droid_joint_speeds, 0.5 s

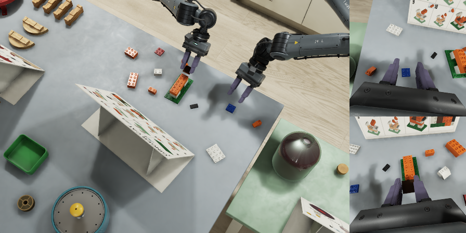R joints 17 17 -47 125 -59 -97 -75, 416 -29 87, 68 3 -73, 4 -100 0, 31. L joints 106 54 -138 138 -25 -56 -47, 434 198 107, 70 -13 -71, -18 -98 0, 42. Torso joints 490. Camera 1224 421 1484, -38 -24 -89, -54 84 0

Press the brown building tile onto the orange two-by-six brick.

[0.21, 0.05, -0.05, -0.23, 0.00, 0.19, 0.10, 0.78, 0.00, 0.01, 0.00, 0.00, 0.00, 0.00, -0.01, 0.56, 0.000]
